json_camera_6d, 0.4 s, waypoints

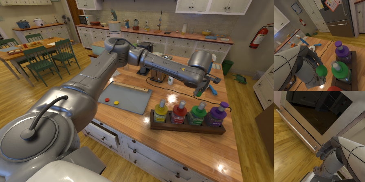R 220 1076 478, 0 76 65, -23 63 -74, 30, tips 15 28 134, 25 74 135, 6 74 135, -11 74 131. L 347 8 603, 0 77 64, -79 39 -48, 32, tips 15 -26 134, 26 -74 135, 6 -74 135, -11 -46 60. Base. Head 35 40. Camera 1603, 0 -76 -65
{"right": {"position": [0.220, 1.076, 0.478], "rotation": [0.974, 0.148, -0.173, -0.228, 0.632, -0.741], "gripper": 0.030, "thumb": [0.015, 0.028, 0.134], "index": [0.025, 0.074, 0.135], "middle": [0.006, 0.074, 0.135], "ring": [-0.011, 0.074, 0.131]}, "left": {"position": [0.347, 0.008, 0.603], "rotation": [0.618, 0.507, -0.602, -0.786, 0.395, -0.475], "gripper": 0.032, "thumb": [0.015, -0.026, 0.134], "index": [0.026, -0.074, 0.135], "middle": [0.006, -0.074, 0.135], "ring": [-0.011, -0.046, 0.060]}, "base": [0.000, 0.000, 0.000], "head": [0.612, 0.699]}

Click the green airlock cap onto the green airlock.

{"right": {"position": [0.220, 1.076, 0.479], "rotation": [0.974, 0.148, -0.173, -0.228, 0.632, -0.741], "gripper": 0.030, "thumb": [0.015, 0.028, 0.134], "index": [0.025, 0.074, 0.135], "middle": [0.006, 0.074, 0.135], "ring": [-0.011, 0.074, 0.131]}, "left": {"position": [0.400, 0.032, 0.600], "rotation": [0.618, 0.505, -0.602, -0.786, 0.402, -0.470], "gripper": 0.017, "thumb": [0.015, -0.047, 0.129], "index": [0.024, -0.065, 0.133], "middle": [0.006, -0.064, 0.131], "ring": [-0.011, -0.046, 0.060]}, "base": [0.000, 0.000, 0.000], "head": [0.611, 0.699]}
